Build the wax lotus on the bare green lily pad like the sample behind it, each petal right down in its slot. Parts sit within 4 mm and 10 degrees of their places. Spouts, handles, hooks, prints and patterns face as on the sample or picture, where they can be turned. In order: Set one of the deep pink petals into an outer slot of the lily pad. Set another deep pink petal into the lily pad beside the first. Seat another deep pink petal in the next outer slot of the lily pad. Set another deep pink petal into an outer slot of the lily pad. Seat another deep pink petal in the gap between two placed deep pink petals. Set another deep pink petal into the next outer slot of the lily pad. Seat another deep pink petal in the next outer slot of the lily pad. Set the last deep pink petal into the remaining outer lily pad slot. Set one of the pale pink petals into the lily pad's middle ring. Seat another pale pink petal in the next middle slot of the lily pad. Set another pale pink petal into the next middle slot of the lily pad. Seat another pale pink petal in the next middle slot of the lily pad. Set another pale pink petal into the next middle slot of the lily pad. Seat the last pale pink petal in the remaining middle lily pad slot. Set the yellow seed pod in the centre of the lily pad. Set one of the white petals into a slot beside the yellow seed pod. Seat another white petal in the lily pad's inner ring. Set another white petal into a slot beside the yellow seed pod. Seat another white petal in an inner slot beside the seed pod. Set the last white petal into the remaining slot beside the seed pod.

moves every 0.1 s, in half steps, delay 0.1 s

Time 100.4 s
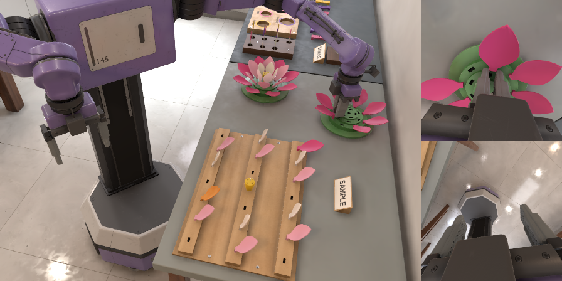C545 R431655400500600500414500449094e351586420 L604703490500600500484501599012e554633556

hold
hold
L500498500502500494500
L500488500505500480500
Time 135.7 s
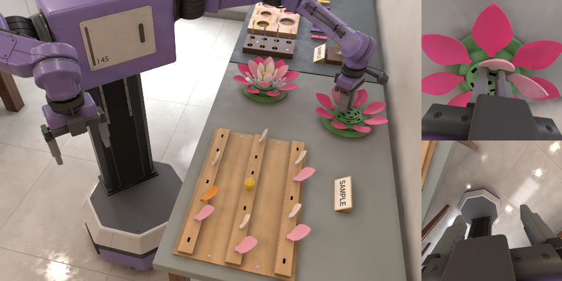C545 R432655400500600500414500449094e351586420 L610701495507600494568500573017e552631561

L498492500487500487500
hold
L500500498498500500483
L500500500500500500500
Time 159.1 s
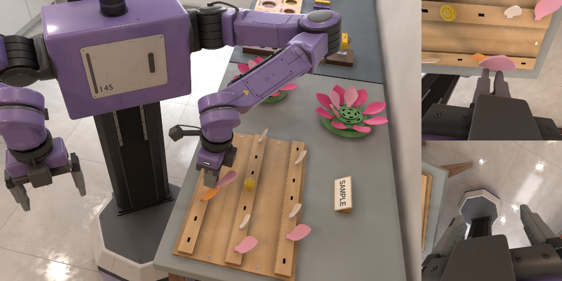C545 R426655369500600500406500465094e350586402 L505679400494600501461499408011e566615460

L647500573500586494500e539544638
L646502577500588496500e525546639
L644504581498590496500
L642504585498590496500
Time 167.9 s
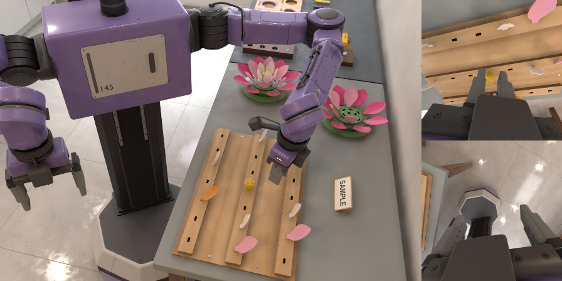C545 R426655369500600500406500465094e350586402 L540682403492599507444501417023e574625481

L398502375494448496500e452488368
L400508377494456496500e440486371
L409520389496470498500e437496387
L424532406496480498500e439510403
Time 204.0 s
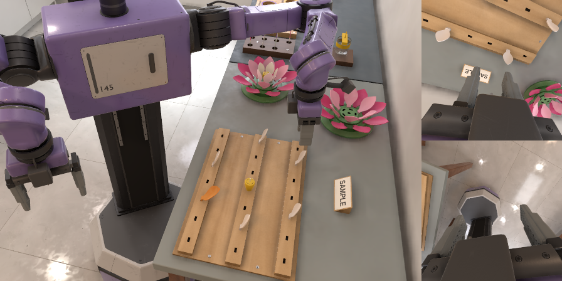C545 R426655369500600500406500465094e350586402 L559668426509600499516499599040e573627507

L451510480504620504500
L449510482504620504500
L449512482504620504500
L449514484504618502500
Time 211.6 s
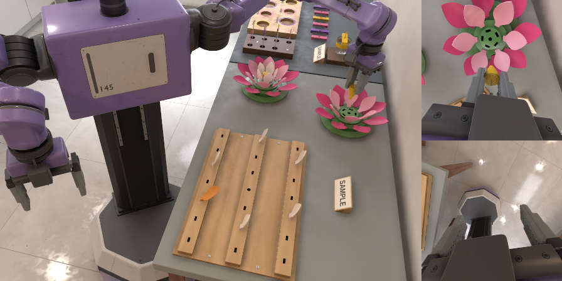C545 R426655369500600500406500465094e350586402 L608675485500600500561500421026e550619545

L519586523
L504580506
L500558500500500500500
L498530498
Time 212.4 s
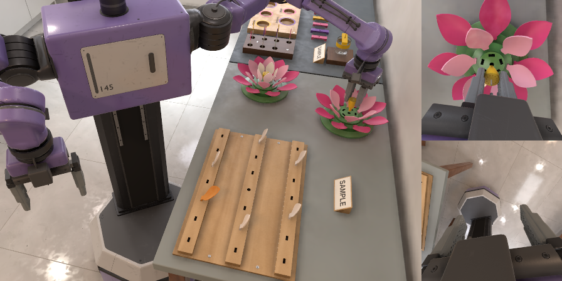C545 R426655369500600500406500465094e350586402 L613692491501600500573500432026e550621545

L500504500
L500510500
L500512498e504512498
L500514498
L500514500
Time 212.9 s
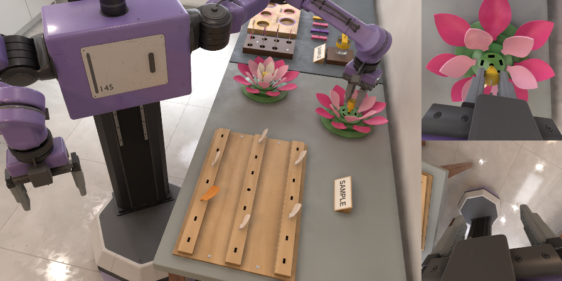C545 R426655369500600500406500465094e350586402 L613693491500600500573500432026e551622545

L500514502
L500514502
L500512500
L500514500
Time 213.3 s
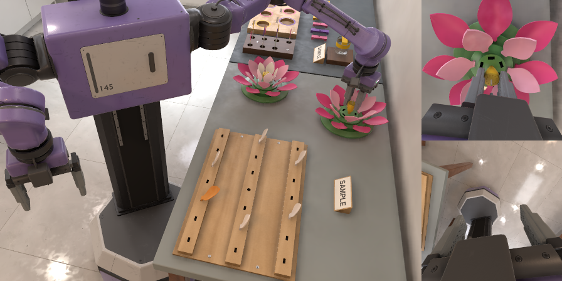C545 R426655369500600500406500465094e350585402 L613696491501600500573500432026e551623545

L500516500
L500518500
L500518500
L500514500
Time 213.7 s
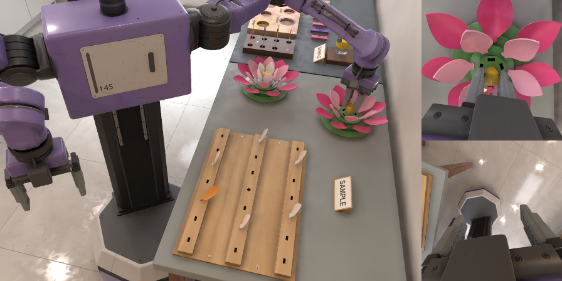C545 R425655369500600500406500465094e350585402 L613698491501600500573500432026e551623545

hold
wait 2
L502502500500500500500
hold
hold
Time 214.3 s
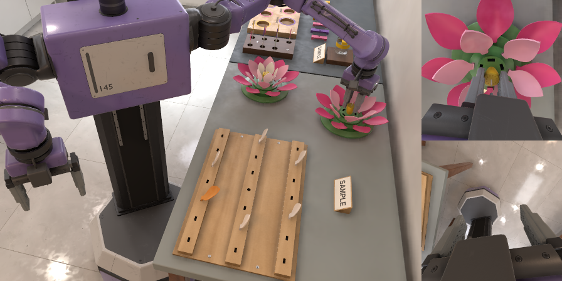C545 R425655369500600500406500465094e350586402 L613698491501600500573499432026e551623545

hold
L500500500
hold
hold
hold
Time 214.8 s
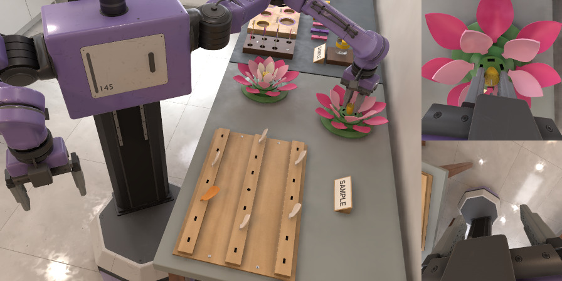C545 R426655369500600500406500465094e350585402 L613698491501600500573499432026e551623545

L500500500500500500510
L500500500500500500508
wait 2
L500498500
L500490500
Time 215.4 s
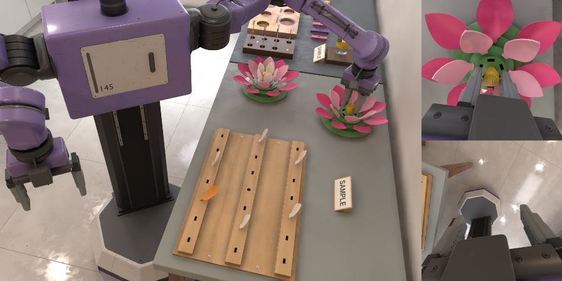C545 R426655369500600500406500465094e350585402 L613698491501600500573499432034e551623545

L500474500500500502500
L498448500
L492430492502502500500
L474430467500508500500
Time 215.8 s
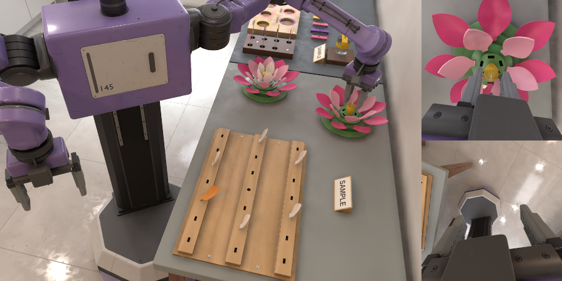C545 R426655369500600500406500465094e350585402 L613692491500600500573500432034e551622545

L451446436500518498486
L427468404496540498500
L412484384494562496500
L402494371492584498500e523522483
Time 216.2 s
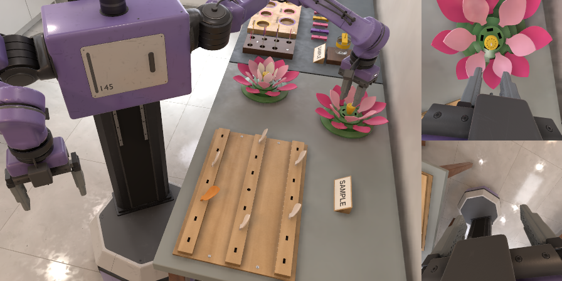C545 R426655369500600500406500465094e350585402 L604683480502600499562498422034e550620545

L398498367490598498500
L396500365490608500500
L394500367488610499500
L394500367488612501500
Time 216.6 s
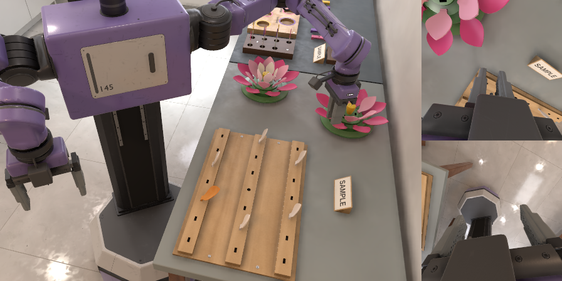C545 R426655369500600500406500465094e350586402 L587683457502600493508493401020e555624540

L394500369488610503500
L392500369490610506500
L392500369490610508500
L392498371492610510500
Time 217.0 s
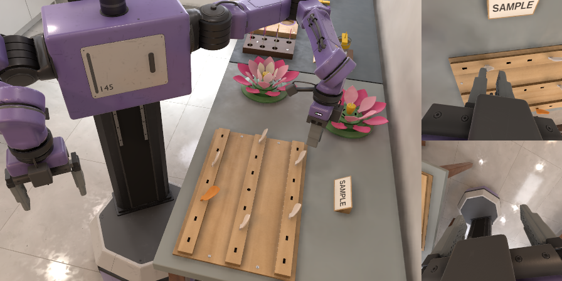C545 R426655369500600500406500465094e350586402 L568683434493599488445487417020e566627527

L392498371491610512500
L392498373493610512500
L392500375495608512500
L394502375497600512500
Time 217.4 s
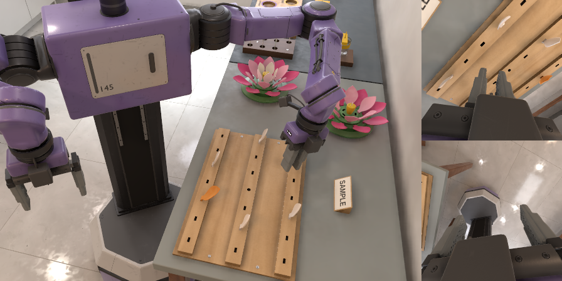C545 R426655369500600500406500465094e350586402 L549683412480598494407479469020e574629502

L398504377498586510500e480514325
L407514385498564508500e467522344
L421524404498540504500
L447534435500520502500
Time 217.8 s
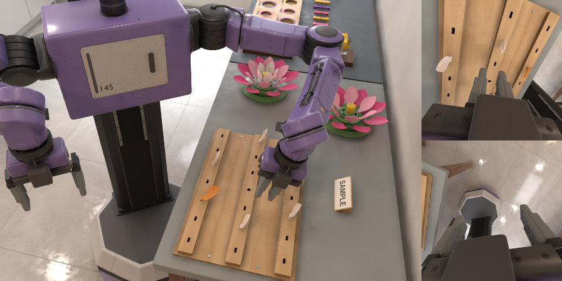C545 R426655368500600500406500465094e350585402 L532684391474596505405474517020e572631471

L472534463
L491524484
hold
hold
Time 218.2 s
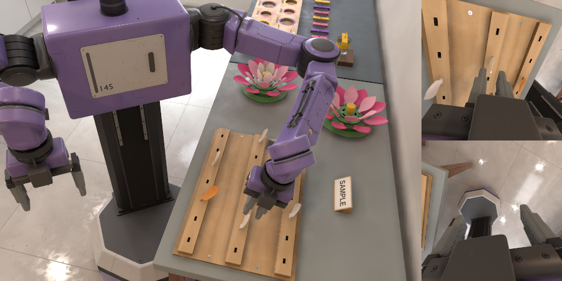C545 R426655369500600500406500465094e350585402 L526689384474596507406473523020e568634460

hold
L500502500
L498510502
L496522504
L492532504
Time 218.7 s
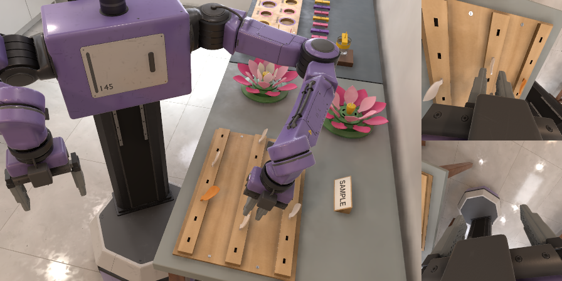C545 R426655369500600500406500465094e350585402 L526690384474596506406473522020e568634460

L492538504
L490536502
L492530502
L494518502
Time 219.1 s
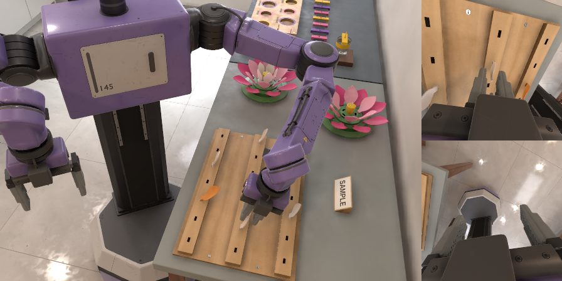C545 R426655369500600500406500465094e350585402 L524696385474596507406473522020e568636460

Le500510502
L500502500
L500500500500500500480
hold
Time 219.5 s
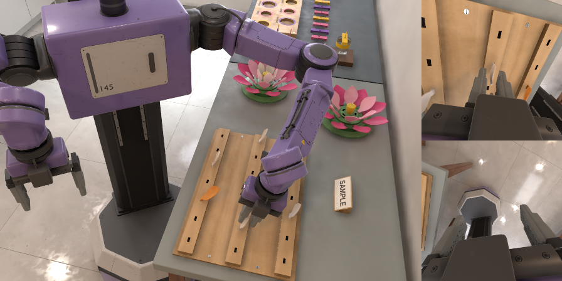C545 R426655369500600500406500465094e350586402 L524698385474596506406473522020e567638460

L500500500
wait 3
L502490500
L502476500
L502450500
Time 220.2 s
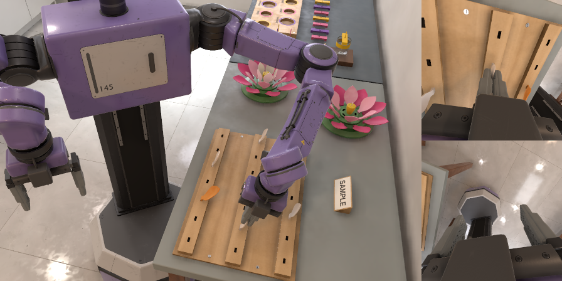C545 R426655369500600500406500465094e350586402 L524698385474596507406473522006e567638460

L500428502
L500400502e504462502
L506386508500502500500e506456506
L527390531500506500500e513460531
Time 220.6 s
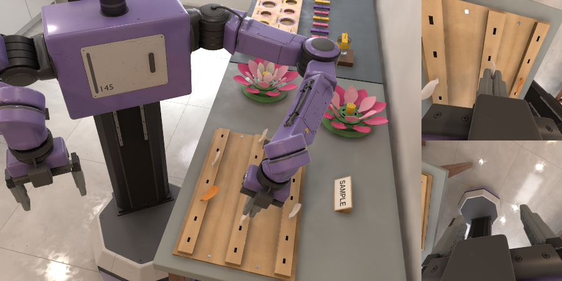C545 R426655369500600500406500465094e350586402 L524687385474596506406473522006e568633460

L553412561500512500500e523462561
L582442592500524498500e530480590
L599468611500534498500e529492608
L608486621500544498500e523500613
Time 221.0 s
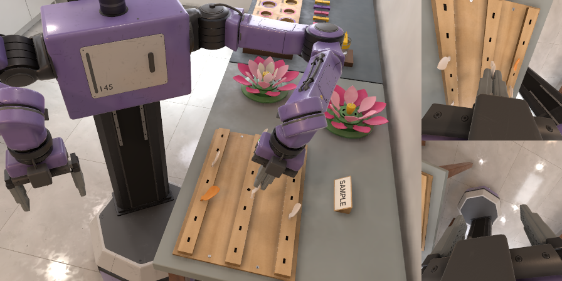C545 R425655368500600500406500465094e350586402 L532670393475597507408474528006e572626469

L610496625502550498500e516506617
L610502625500552496500
L612504626500554496500
L612502626500554496500
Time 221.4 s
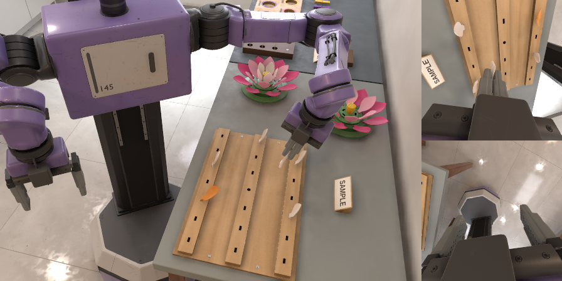C545 R426655369500600500406500465094e350585402 L550668414479597512419475553006e575627490

L612502626500554496500
L612502626500554496500
L612502624498554496500
L612502624498554498500
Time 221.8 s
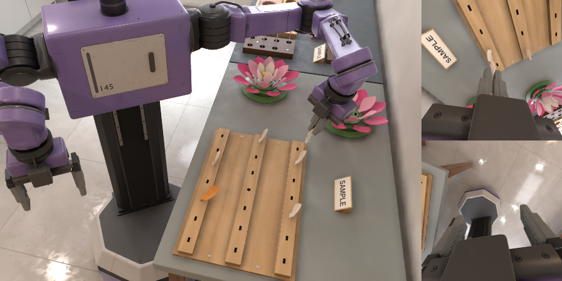C545 R426655369500600500406500465094e350585402 L570668436486598517439478576006e573627509

L612502624498554498500
L614502626500552498500
L612504626500550496500
L612506624498546498500
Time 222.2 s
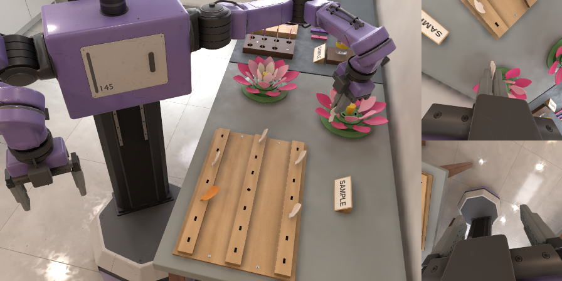C545 R426655369500600500406500465094e350585402 L589668457492598518466480592006e567629525

L608512619498538498500
L593530605500526498500
L574550584500516498500
L544574550
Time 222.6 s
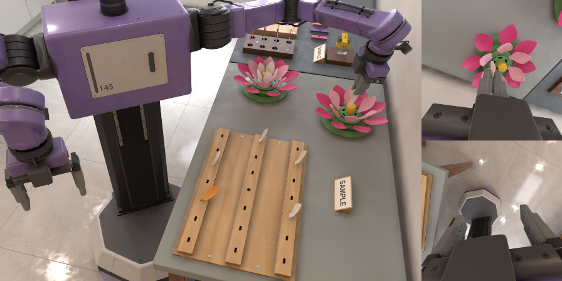C545 R426655369500600500406500465094e350585402 L608670477497598518488482598006e561634533

L521586523
L506580506
L502560502
L500532500
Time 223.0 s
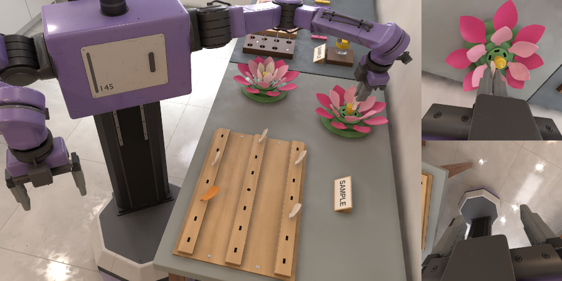C545 R426655369500600500406500465094e350585402 L614684483498598519491481598006e559640535

L500514500
hold
hold
hold
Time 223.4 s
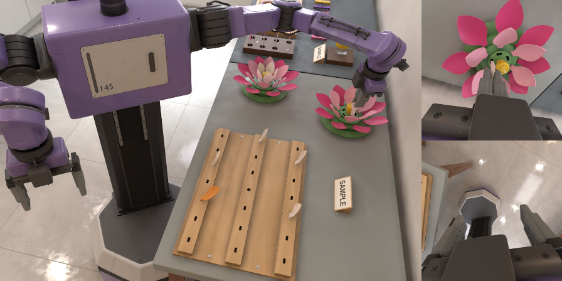C545 R426655369500600500406500465094e350585402 L614688483499598518491482598006e559642535

L500502500
L500506502
L500510502
L500512502
L500512502
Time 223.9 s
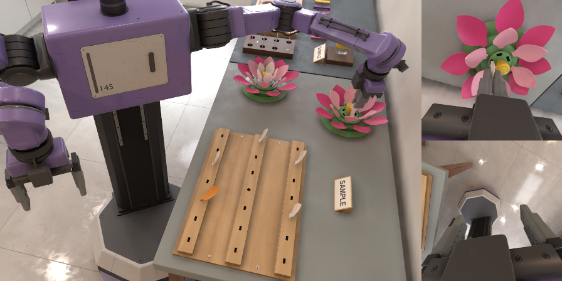C545 R426655369500600500406500465094e350585402 L614689484498598518491481598006e558642535

L500512500
L500514500
L500514500
L500512500
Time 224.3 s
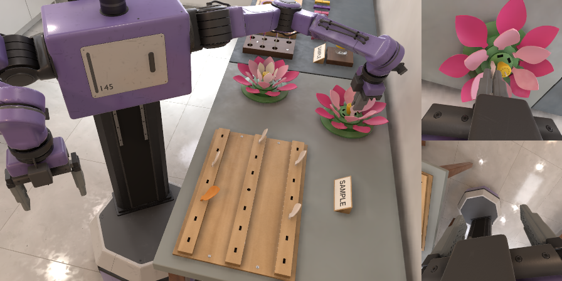C545 R426655369500600500406500465094e350585402 L614691484498598519491481598006e558642535

L500514500
L500516500
L500518500
L500516500
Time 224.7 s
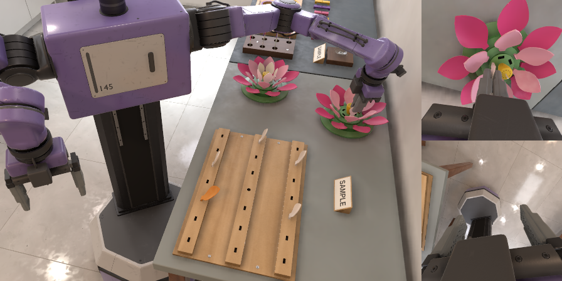C545 R425655369500600500406500465094e350585402 L614693484499598519491481598006e558643535

hold
hold
hold
L502502500500500500500
hold
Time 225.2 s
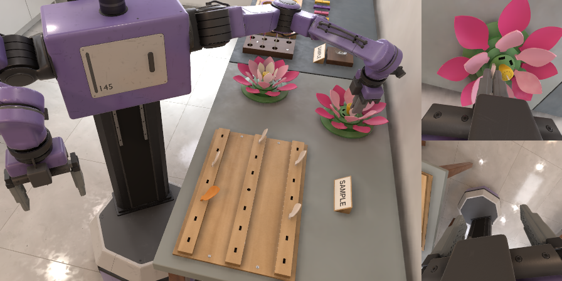C545 R425655369500600500406500465094e350585402 L614694483499598519491481598006e558643535

hold
hold
L500500500500500500500
hold
hold
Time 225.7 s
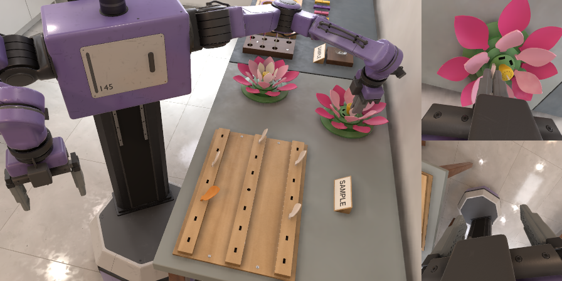C545 R425655369500600500406500465094e350585402 L614694483499598519491481598006e558643535

hold
L500500500500500500510
L500500500500500500507
hold
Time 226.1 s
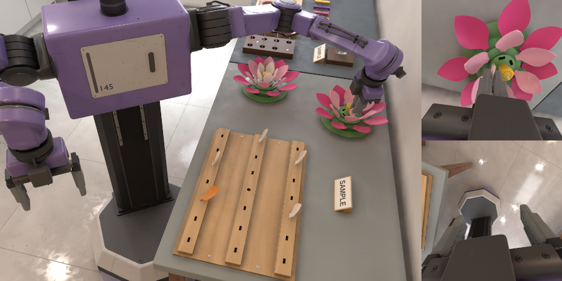C545 R426655369500600500406500465094e350585402 L614694483499598519491481598016e558643535

L500494498
L500484496
L498464492
L495442486500498500507
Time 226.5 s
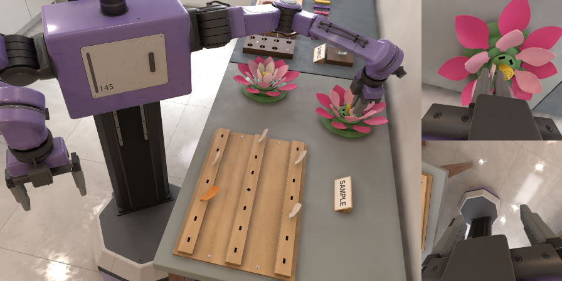C545 R426655369500600500406500465094e350585402 L614693483498598519491481598013e559642535

L478436467500488500500
L453446444502472500500
L424464420504446502500
L401480403506422502500
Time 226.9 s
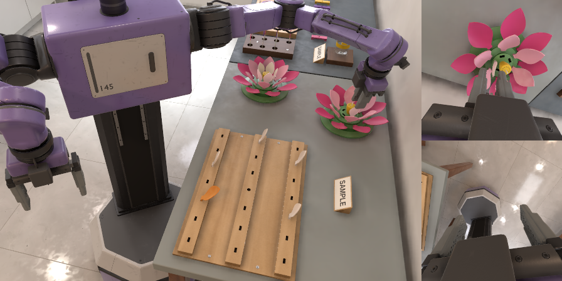C545 R426655369500600500406500465094e350585402 L611683478498598519485481597020e560638534

L387492392506404504500
L381498388506396506500
L379504388504394506500
L381508388504394506500
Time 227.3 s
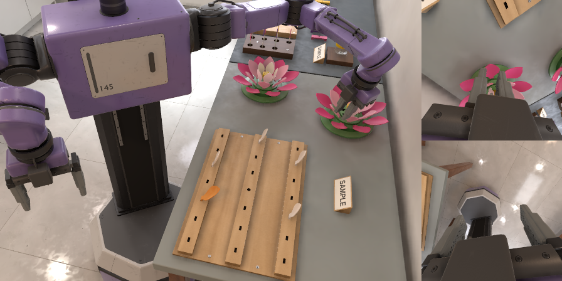C545 R426655369500600500406500465094e350585402 L593681461487597518440478576020e565632527

L393520397502408506500
L410532412500428506500
L437542437500454506500
L464542462
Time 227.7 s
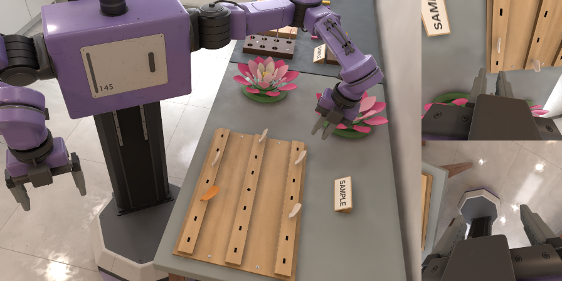C545 R426655369500600500406500465094e350585402 L574683443476597509409474532020e569630520

L485532483498490502500
hold
hold
L500500500
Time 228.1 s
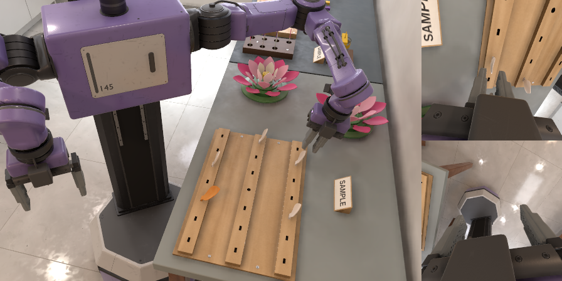C545 R426655369500600500406500465094e350585402 L569689438474596506406473523020e570630517

hold
hold
L498506500
L496516500
L492528502
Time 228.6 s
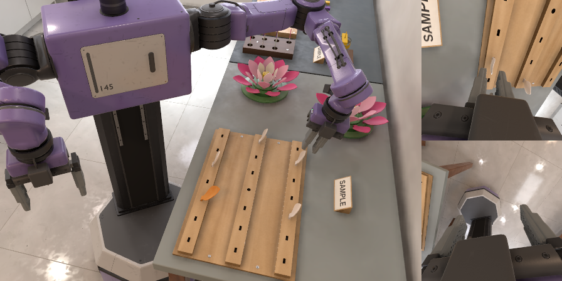C545 R426655369500600500406500465094e350585402 L569690438474596506406473523020e570630518

L490538502
L490538502
L490534502
L492522502
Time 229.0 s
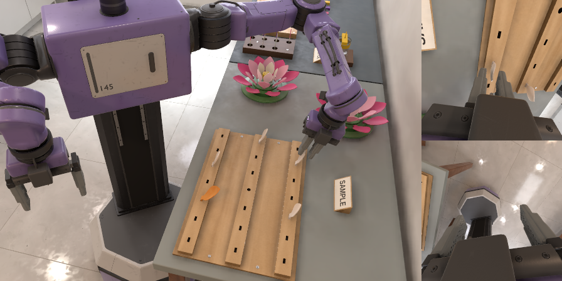C545 R426655369500600500406500465094e350585402 L567696438474596506406473522020e570630517

L496512502
hold
L500500500500500500480
L500500500
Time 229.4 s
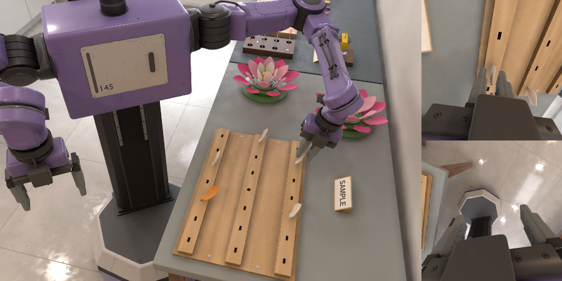C545 R426655369500600500406500465094e350585402 L566698438474596506406473523020e570630517

hold
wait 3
L502490500
L502476500
L502448500
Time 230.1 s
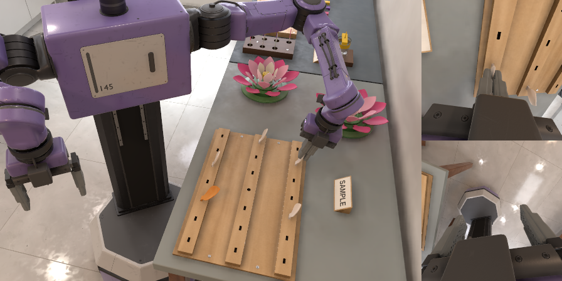C545 R426655369500600500406500465094e350585402 L566698438474596506406473523006e570630517

L500426500
L500398502
L508380508
L533386532502500498500
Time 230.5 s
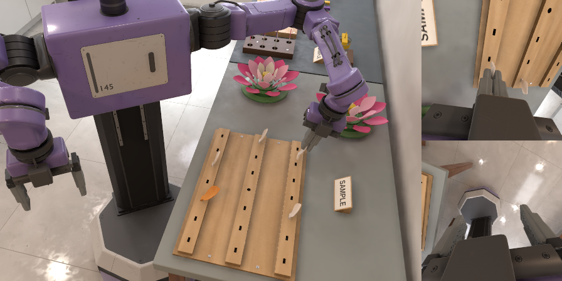C545 R426655369500600500406500465094e350585402 L566687438474596505406474522006e570630519

L561406559
L592438587500500496500
L609462603498500496500
L619484612498500494500
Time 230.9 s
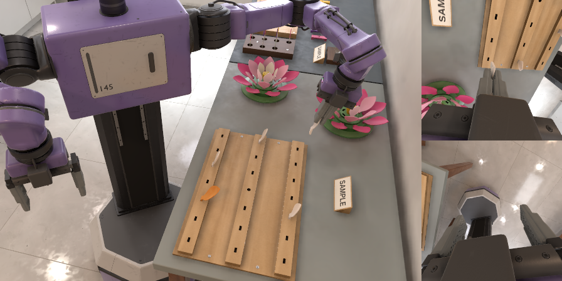C545 R426655368500600500406500465094e350585402 L575669446475597505406475522006e567630524

L621496614500500494500
L621500614500500494500
L621502614500500494500
L619508616500500492500
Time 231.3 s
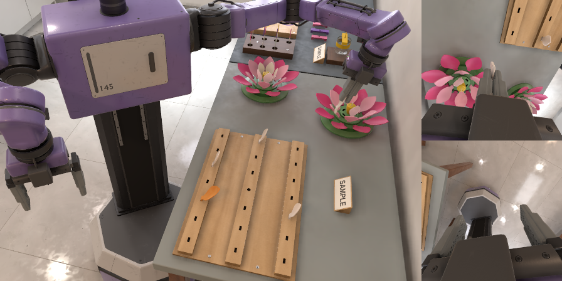C545 R426655369500600500406500465094e350585402 L596667465478597504405478523006e563632531

L615516612500500492500e494508508
L596536595e498508502
L573554570500500496500
L542580540
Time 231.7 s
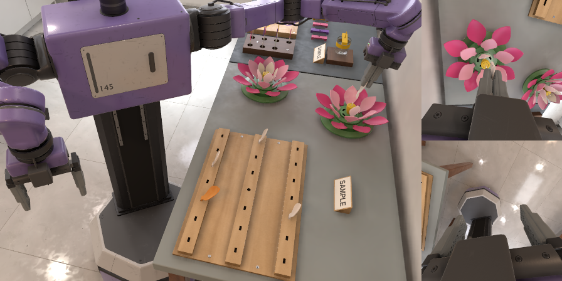C545 R426655369500600500406500465094e350586402 L615669484481598503404481523006e561633533

L519592519
L506584504
L502562500
L500534500
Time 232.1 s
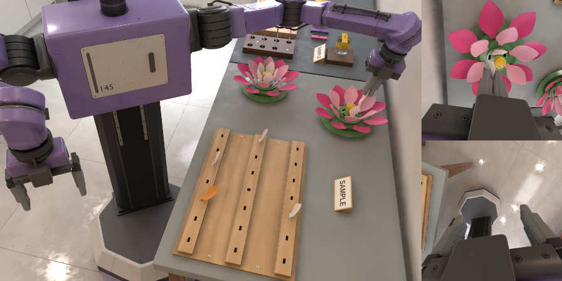C545 R426655369500600500406500465094e350586402 L621684489482598504404481523006e561637533

hold
hold
hold
hold
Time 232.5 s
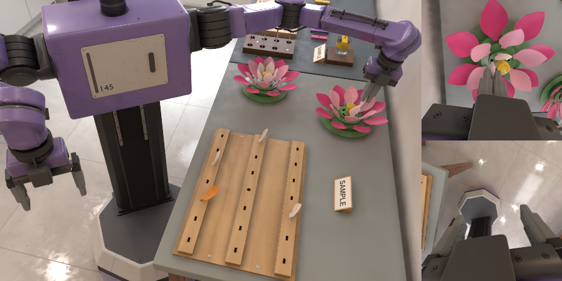C545 R426655369500600500406500465094e350586402 L621688489482598504404482523006e561638534

L500502500500498500500
L498506500500496500500
L496510502500494500500
L498512502
L498512500
